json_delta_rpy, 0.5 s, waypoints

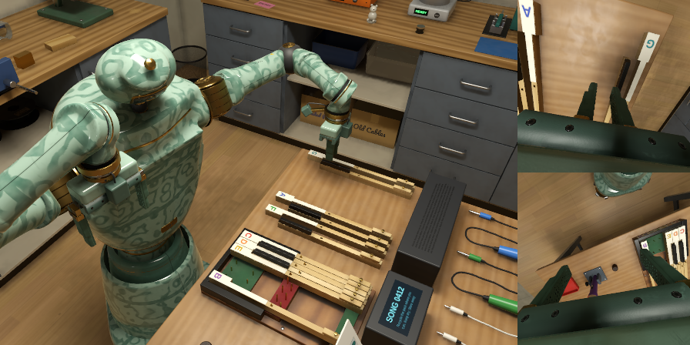R 345 -224 1106, 0 0 -100, 0 100 0, 110. L 420 422 901, 1 -1 -100, -18 98 -2, 22. Base. Camera 903 -476 1707, -49 57 -66, 77 64 -1

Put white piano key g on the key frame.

{"right": {"position": {"x": 0.1, "y": -0.1, "z": -0.1}, "rotation": {"roll": -0.1, "pitch": 0.0, "yaw": 0.0}}, "left": {"position": {"x": -12.6, "y": 70.3, "z": -33.1}, "rotation": {"roll": 0.5, "pitch": 0.2, "yaw": 0.1}}}
